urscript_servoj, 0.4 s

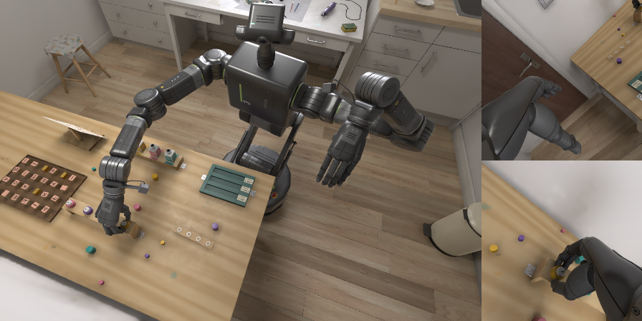R joints 95 19 -76 47 67 -61 19, 749 -159 79, 0 0 -100, 98 17 0, 25, tips 15 26 124, 24 65 126, 6 67 125, -10 40 66, -21 39 59. L joints 155 79 -92 118 102 -103 40, 349 352 335, 0 0 -100, -100 0 0, 96, tips 15 12 123, 21 -106 124, 4 -106 125, -13 -107 122, -28 -104 102. Torso joints 191. Base. Camera 793 308 901, -48 -25 -84, -50 87 2
servoj([1.6529, 0.3319, -1.3345, 0.8184, 1.1747, -1.0619, 0.3369]) # right
rq_move(190) # right
set_thumb([0.015, 0.026, 0.124]) # right
set_index([0.024, 0.065, 0.126]) # right
set_middle([0.006, 0.067, 0.125]) # right
set_ring([-0.010, 0.040, 0.066]) # right
set_little([-0.021, 0.039, 0.059]) # right
servoj([2.7107, 1.3824, -1.6046, 2.0655, 1.7729, -1.8030, 0.7059]) # left
rq_move(0) # left
set_thumb([0.015, 0.012, 0.123]) # left
set_index([0.021, -0.106, 0.124]) # left
set_middle([0.004, -0.106, 0.125]) # left
set_ring([-0.013, -0.107, 0.122]) # left
set_little([-0.028, -0.104, 0.102]) # left
set_torso([0.191])
set_base([0.000, 0.000, 0.0000])

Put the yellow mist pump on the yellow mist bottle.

servoj([1.7193, 0.3265, -1.3539, 0.8051, 1.2220, -1.1040, 0.3255]) # right
rq_move(201) # right
set_thumb([0.015, 0.029, 0.124]) # right
set_index([0.024, 0.063, 0.125]) # right
set_middle([0.006, 0.061, 0.125]) # right
set_ring([-0.010, 0.040, 0.067]) # right
set_little([-0.021, 0.040, 0.060]) # right
set_base([0.000, 0.000, -0.0002])
